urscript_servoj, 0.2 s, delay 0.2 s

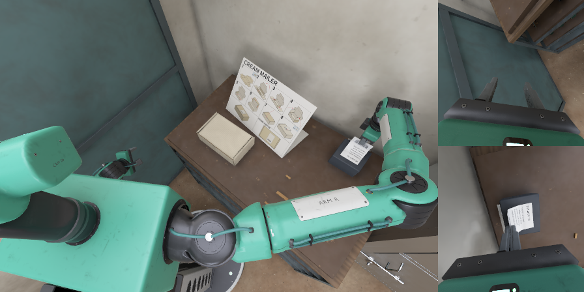R joints 94 73 -120 61 104 -69 108, 533 -738 168, -2 0 -100, -84 54 1, 0. L joints -20 40 -24 139 -12 -74 -33, 393 271 110, 69 12 -71, -70 -14 -70, 59. Torso joints 810. Base. Camera 55 -333 1004, 42 19 -88, 16 -98 -14
servoj([1.6442, 1.2698, -2.0904, 1.0588, 1.8128, -1.2090, 1.8844]) # right
rq_move(255) # right
servoj([-0.3529, 0.6910, -0.4233, 2.4312, -0.2156, -1.2957, -0.5739]) # left
rq_move(118) # left
set_torso([0.810])
set_base([0.000, 0.000, 0.0000])

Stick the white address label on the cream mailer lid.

servoj([1.7999, 1.3595, -2.0882, 1.1985, 1.7192, -1.3333, 1.9549]) # right
servoj([-0.3523, 0.6900, -0.4242, 2.4281, -0.2162, -1.2937, -0.5737]) # left
set_torso([0.811])
set_base([0.000, 0.000, -0.0002])
